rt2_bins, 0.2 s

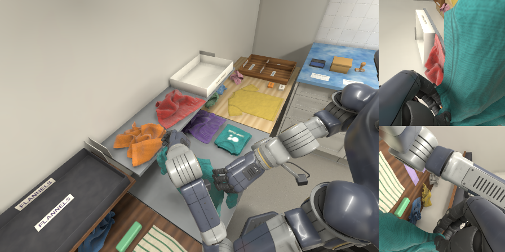R 353 226 452, 66 -9 -75, 13 99 0, 0, tips 15 47 121, 22 59 125, 4 59 124, -13 55 122, -27 56 109. L 560 226 462, 74 5 -67, -7 100 0, 0, tips 17 -43 122, 22 -58 125, 4 -56 125, -13 -52 122, -28 -54 109. Base. Camera 250 497 978, 43 -56 -71, -84 -54 -8

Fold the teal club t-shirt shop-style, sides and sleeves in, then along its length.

0 129 159 127 127 127 126 254 128 128 128 128 128 128 128 128 128 128 128 128 128 128 128 128 159 127 128 128 128 255 128 128 128 128 128 128 128 128 128 128 128 128 128 128 128 128 128 128
